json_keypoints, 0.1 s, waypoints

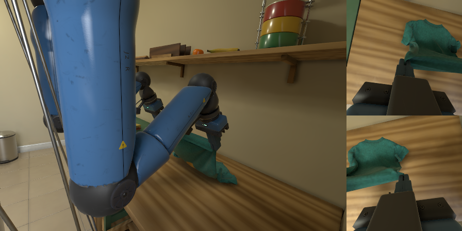R 472 -158 196, 50 0 -87, 1 -100 0, 2. L 465 154 196, 50 -1 -87, 0 -100 1, 4. Base. Camera 6 -446 397, 65 73 -21, 75 -65 8
{"right": {"points": [411.8, -157.7, 300.1, 471.7, -146.7, 196.2, 471.8, -168.3, 196.2]}, "left": {"points": [405.0, 154.3, 300.0, 465.1, 141.7, 196.2, 465.0, 165.5, 196.0]}, "base": [0.0, 0.0, 0.000]}

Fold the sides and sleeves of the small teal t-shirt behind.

{"right": {"points": [400.3, -155.0, 289.8, 460.9, -143.3, 186.2, 460.9, -166.2, 186.2]}, "left": {"points": [393.9, 156.7, 294.8, 454.2, 143.5, 191.2, 454.1, 169.3, 191.0]}, "base": [0.2, 0.0, 0.000]}
